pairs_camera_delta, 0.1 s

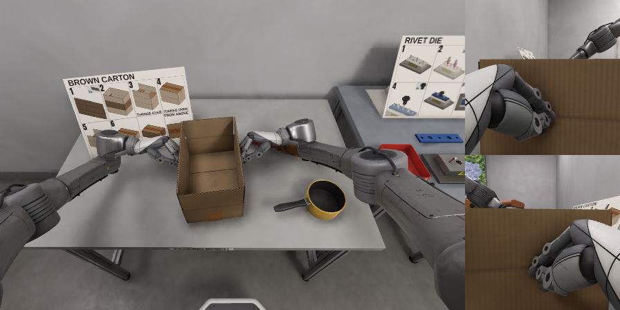R 38 20 791, -60 78 17, -80 -56 -21, 0, tips 20 59 129, 29 57 136, 5 44 129, -11 55 131. L -185 31 774, 69 69 23, -72 68 13, 0, tips 20 -55 131, 27 -59 137, 6 -47 131, -11 -55 131. Base. Head 0 52. Camera 1509, 0 -62 -79

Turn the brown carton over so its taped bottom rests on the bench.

R: position x=-3 y=+3 z=+3 rotation rx=+1.5 ry=-0.2 rz=+0.1 grip=+1 thumb thumb_x=+3 thumb_y=+25 thumb_z=-17 index index_x=-9 index_y=-25 index_z=-12 middle middle_x=+0 middle_y=-1 middle_z=-1 ring ring_x=+0 ring_y=+1 ring_z=+0 | L: position x=+4 y=+8 z=+8 rotation rx=+1.5 ry=-0.8 rz=+0.6 thumb thumb_x=+0 thumb_y=-11 thumb_z=-5 index index_x=-5 index_y=+15 index_z=-6 middle middle_x=+0 middle_y=-3 middle_z=+1 ring ring_x=+0 ring_y=+0 ring_z=+0 | base forward=+0 left=+0 turn_left=+0.0
